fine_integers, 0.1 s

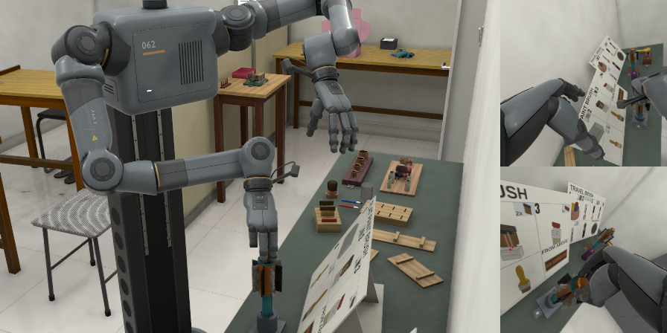R 509 -7 222, 1 1 -100, 81 -59 0, 20, tips 16 28 123, 25 64 124, 6 64 125, -14 43 57. L 472 193 434, -3 -16 -99, -98 18 0, 96, tips 17 13 122, 29 -106 123, 6 -107 125, -18 -107 121. Base. Camera 1329 -672 885, -73 55 -39, 61 80 -1
50874,-658,22221,-27923,-14187,-188,1956,1620,2800,12330,2504,6381,12430,560,6430,12460,-1354,4265,5655,47206,19294,43402,19357,-23121,1587,9600,1686,1265,12196,2906,-10597,12349,560,-10689,12459,-1799,-10702,12099,0,0,0

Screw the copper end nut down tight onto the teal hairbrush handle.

50776,-630,22130,-29070,-11866,-97,512,1695,3922,12034,2511,5843,12294,560,5806,12227,-1334,4186,5722,47227,19243,43403,19354,-23121,1589,9600,1683,1260,12197,2905,-10594,12350,560,-10686,12460,-1800,-10705,12098,-1,-1,-1
